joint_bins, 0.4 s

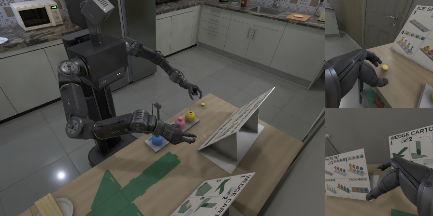R joints 58 30 -40 80 60 -49 63, 696 -99 222, 19 82 -53, 97 -23 0, 77, tips 13 -6 105, 20 82 107, 5 85 105, -8 34 55, -18 33 50. L joints -8 59 -10 120 5 -50 124, 518 343 52, 66 -43 -62, -55 -84 0, 44, tips 12 -11 104, 20 -67 105, 5 -67 105, -9 -34 55, -18 -33 50. Torso joints 712. Base. Camera 938 -578 796, -46 61 -65, 79 61 0

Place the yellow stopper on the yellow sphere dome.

128 128 128 128 128 128 128 246 128 128 128 128 128 128 128 128 128 128 128 128 128 128 128 153 117 113 100 130 139 115 138 128 128 128 128 128 128 128 128 128 128 128 128 128 128 128 128 128 128 128
